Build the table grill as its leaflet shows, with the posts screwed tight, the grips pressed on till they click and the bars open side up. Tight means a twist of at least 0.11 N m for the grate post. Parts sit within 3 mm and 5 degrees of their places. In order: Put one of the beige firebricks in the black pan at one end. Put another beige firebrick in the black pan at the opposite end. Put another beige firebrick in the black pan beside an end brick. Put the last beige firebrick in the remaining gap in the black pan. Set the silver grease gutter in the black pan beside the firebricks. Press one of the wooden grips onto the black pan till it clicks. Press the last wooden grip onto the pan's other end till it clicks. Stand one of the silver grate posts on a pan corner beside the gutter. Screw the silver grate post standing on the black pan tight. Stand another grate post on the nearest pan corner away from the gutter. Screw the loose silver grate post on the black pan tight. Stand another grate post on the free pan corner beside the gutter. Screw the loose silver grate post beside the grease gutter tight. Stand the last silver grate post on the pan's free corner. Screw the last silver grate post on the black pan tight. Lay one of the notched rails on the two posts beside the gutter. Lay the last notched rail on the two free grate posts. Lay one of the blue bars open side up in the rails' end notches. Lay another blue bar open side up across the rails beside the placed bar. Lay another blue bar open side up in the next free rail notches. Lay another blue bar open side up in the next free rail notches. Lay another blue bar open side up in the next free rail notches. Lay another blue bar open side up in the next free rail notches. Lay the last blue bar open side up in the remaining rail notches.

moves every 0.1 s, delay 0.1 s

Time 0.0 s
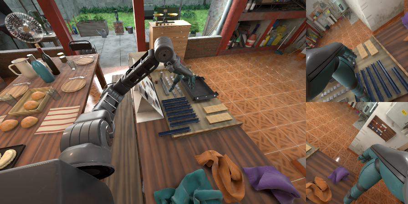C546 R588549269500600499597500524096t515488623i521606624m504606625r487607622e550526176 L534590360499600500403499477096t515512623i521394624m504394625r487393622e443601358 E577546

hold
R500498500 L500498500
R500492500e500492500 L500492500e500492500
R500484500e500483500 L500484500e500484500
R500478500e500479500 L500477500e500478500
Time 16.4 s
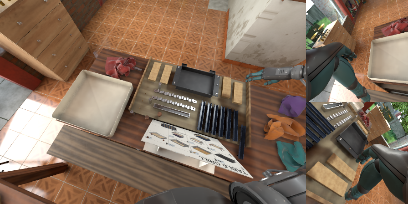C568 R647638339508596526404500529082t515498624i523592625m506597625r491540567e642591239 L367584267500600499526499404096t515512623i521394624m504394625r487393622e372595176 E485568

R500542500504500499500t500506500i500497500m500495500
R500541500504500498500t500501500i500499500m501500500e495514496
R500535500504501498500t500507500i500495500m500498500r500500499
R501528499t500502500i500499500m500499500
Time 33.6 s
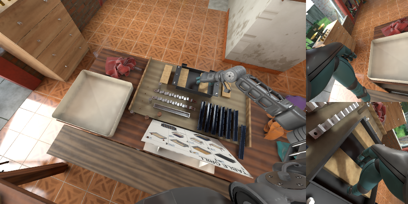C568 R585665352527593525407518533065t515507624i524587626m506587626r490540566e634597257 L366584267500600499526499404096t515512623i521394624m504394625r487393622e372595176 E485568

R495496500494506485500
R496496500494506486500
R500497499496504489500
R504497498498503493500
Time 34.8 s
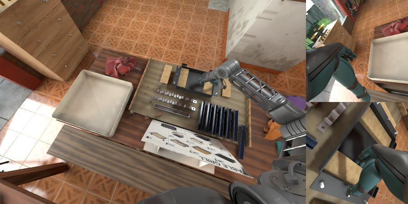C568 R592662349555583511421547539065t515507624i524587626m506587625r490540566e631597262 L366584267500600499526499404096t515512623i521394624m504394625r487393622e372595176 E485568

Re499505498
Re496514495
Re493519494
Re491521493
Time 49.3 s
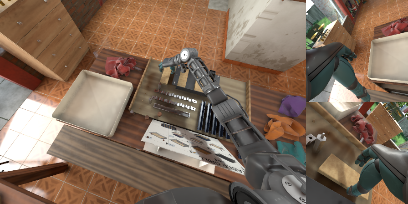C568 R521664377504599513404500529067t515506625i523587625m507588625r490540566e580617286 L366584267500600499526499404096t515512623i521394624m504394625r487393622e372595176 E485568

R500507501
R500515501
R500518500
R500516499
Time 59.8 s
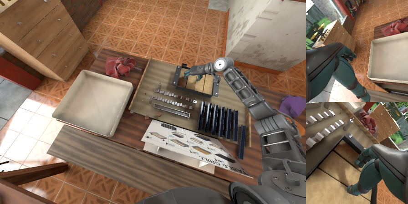C568 R564663360505599515404500529061t515509624i524585625m507585625r490540566e619611267 L366584267500600499526499404096t515512623i521394624m504394625r487393622e372595176 E485568

Ri500500501e510479506
Re508481505
hold
hold
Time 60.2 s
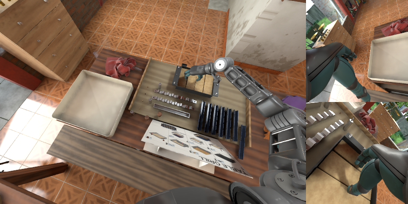C568 R564663360505599515404500529061t515509624i524586626m507585625r490540566e623602269 L366584267500600499526499404096t515512623i521394624m504394625r487393622e372595176 E485568

R500502499
hold
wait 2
R499488499
R498476497t500506500i500495500m500495500
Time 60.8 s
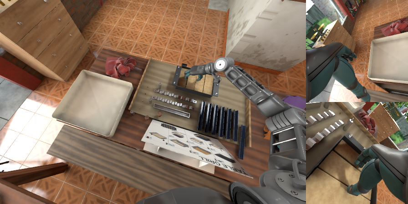C568 R564662360505599515404500529061t515509624i524586626m507585625r490540566e623601269 L366584267500600499526499404096t515512623i521394624m504394625r487393622e372595176 E485568

R496474494500505500500t500510500i500489500
R492481489499510501500t500505500m500495500
R488490483499514502500t500504500m500495500
R486495480500517502500t500501500m500498500
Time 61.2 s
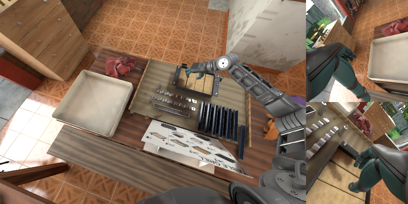C568 R561653356506599514408500538046t515516625i524575626m507579625r490540566e627597267 L366584267500600499526499404096t515512623i521394624m504394625r487393622e372595176 E485568

R485499478499518502500t500511499i500495499m500495499r500500499
R484500478499518502500t500503500i500498500m500498500r500500501
R484500478499519502500t500510498i499495499m500493499r500500498
R484500478499519502500t500496500i500503500m500500501r500500501
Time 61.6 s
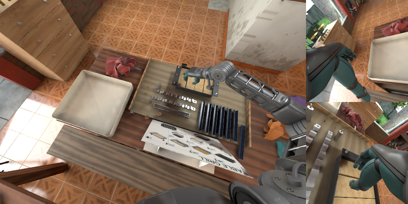C568 R554652345507599511424498565034t515523624i523571625m506574625r490540565e633593262 L366584267500600499526499404096t515512623i521394624m504394625r487393622e372595176 E485568

R484501478499519502500m500501500
R484501478499519502500
R484500477499519502500e498508498
R484500478499519502500
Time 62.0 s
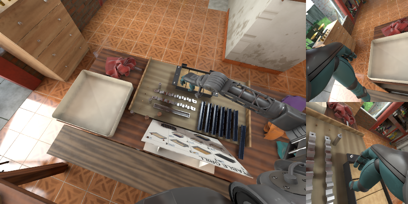C568 R548652337506599508442497582040t515519624i524574625m507574625r490540566e633595260 L366584267500600499526499404096t515512623i521394624m504394625r487393622e372595176 E485568

R484500478499519502500
R484500477499519502500
R484500477499518502500
R484501478499518502500
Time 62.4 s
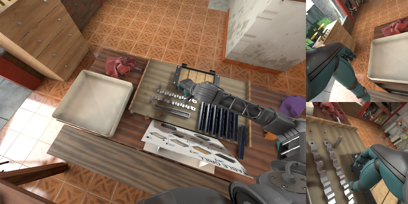C568 R542652326505600505468497595040t515519624i524575625m507575625r490540566e630601260 L366584267500600499526499404096t515512623i521394624m504394625r487393622e372595176 E485568

R484501478499519502500
R484500477499519502500
R484500477499518501500
R485501478499518501500
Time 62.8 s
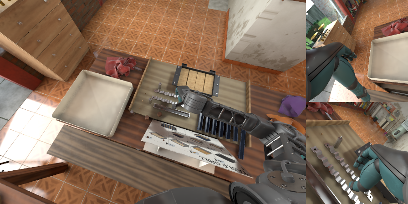C568 R535652316502600502496498600040t515519624i524575625m507575625r490540566e622612260 L366584267500600499526499404096t515512623i521394624m504394625r487393622e372595176 E485568

R485502478499518502500
R486505480499518501500
R488514483499514501500
R491521487499509501500e487512495
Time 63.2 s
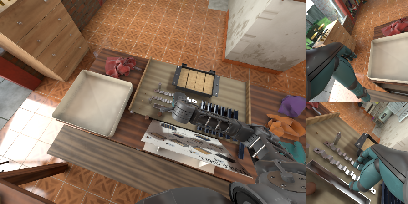C568 R529653307500600501523499597040t515519624i524575625m507575625r490540566e611624259 L366584267500600499526499404096t515512623i521394624m504394625r487393622e372595176 E485568

R496526492500505500500
R499526498
R500517500
hold
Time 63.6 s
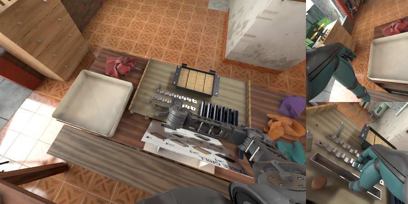C568 R527664304500600500529500596040t515519624i524575625m507575625r490540566e607628256 L366584267500600499526499404096t515512623i521394624m504394625r487393622e372595176 E485568

hold
R500500500
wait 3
R499500500
hold
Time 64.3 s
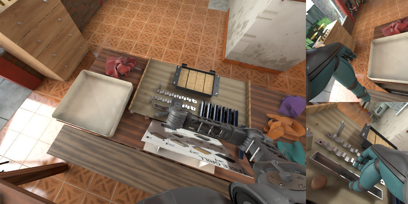C568 R527664305500600500529500596040t515519624i524575625m507575625r490540566e607628256 L366584267500600499526499404096t515512623i521394624m504394625r487393622e372595176 E485568

hold
hold
R500506500
R500512500
R501513499499500500500
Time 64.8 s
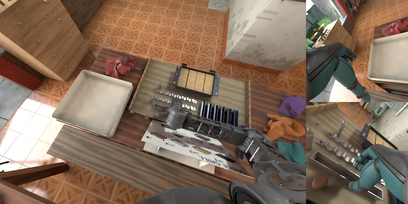C568 R527666305500600500529500596040t515519624i524575625m507575625r490540566e607629255 L366584267500600499526499404096t515512623i521394624m504394625r487393622e372595176 E485568

R500511500
R500507501
hold
hold
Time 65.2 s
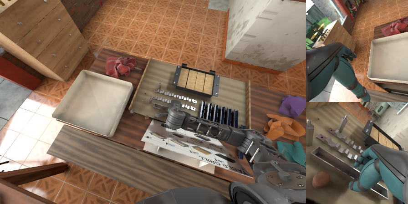C568 R527670305500600499529501596040t515519624i524575625m507575625r490540566e607629254 L366584267500600499526499404096t515512623i521394624m504394625r487393622e372595176 E485568

Rt500506500i500495500m500495500
Rt500512500i500489500m500488500
Rt500512500i500489500
Rt500502500i500499500m500499500
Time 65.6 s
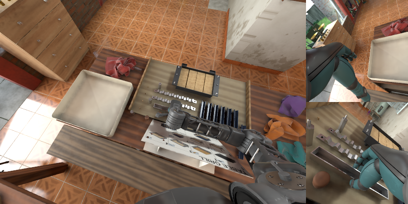C568 R527670305500600500529501596026t515526624i524567625m507567625r490540566e607629254 L366584267500600499526499404096t515512623i521394624m504394625r487393622e372595176 E485568

Rt501508498i499499499m499498498r500500498
Rt501516495i499495498m499494497r500500497
R500498500t502519494i499491498m500492497r500500497
R500485500i499491498r500500497
R500471501t501519494i499489497m500489496r500500497
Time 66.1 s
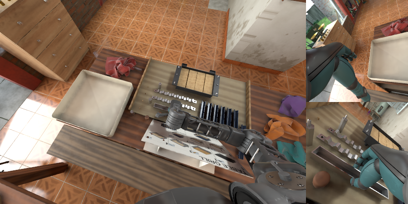C568 R527669304500600499529501596023t516529624i524567625m506567625r490541563e607629255 L366584267500600499526499404096t515512623i521394624m504394625r487393622e372595176 E485568

R502462503r500500497e499494513
R503458505r500500497e499492515
R506458510
R509461515r500501497
